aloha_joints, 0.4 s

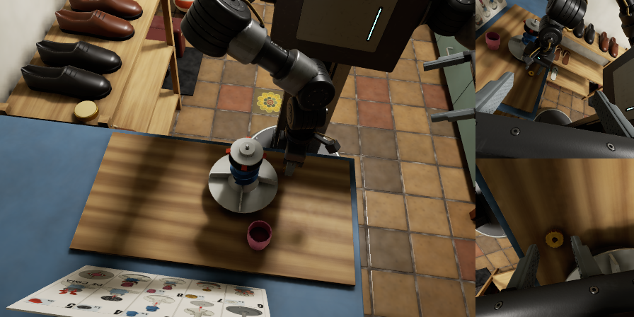R joints 111 4 -119 115 -57 9 -72, 427 -55 896, 0 0 -100, 100 0 0, 45. L joints 73 63 -27 134 -62 37 -65, 374 189 1182, 4 -87 -49, -96 -17 22, 110. Torso joints 695. Base. Camera 997 -115 1743, -54 -8 -84, -21 98 5
[1.268, 1.092, -0.469, 2.345, -1.085, 0.639, -1.140, 1.00, 1.940, 0.063, -2.079, 1.999, -0.991, 0.152, -1.262, 0.41, 0.695, 0.000, 0.000, 0.000]

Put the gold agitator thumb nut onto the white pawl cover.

[1.267, 1.092, -0.469, 2.344, -1.085, 0.639, -1.140, 1.00, 1.924, 0.060, -2.088, 1.997, -0.988, 0.132, -1.262, 0.41, 0.695, 0.000, 0.000, 0.000]
